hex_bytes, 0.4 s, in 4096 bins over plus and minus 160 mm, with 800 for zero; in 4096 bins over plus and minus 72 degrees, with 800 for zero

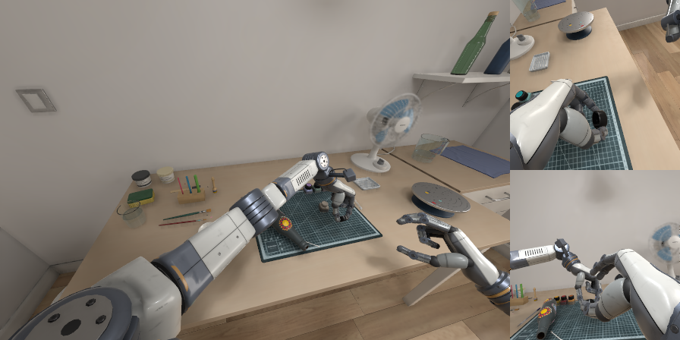R 360 361 252, -79 33 52, 19 -67 72, 48, tips 15 16 124, 23 78 125, 6 78 125, -10 40 66, -22 39 60. L 295 446 387, 7 92 -39, -92 -10 -39, 17, tips 15 -23 124, 15 -65 126, 6 -44 64, -10 -43 57, -21 -41 52. Camera 542, 0 56 83, 100 0 0

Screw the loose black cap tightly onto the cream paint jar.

7FB8038AE8008008007F38008008008008008008008008008008008008008008008AC9127CE7ABA1D6ACFBC800800800800800800800800800800800800800800800
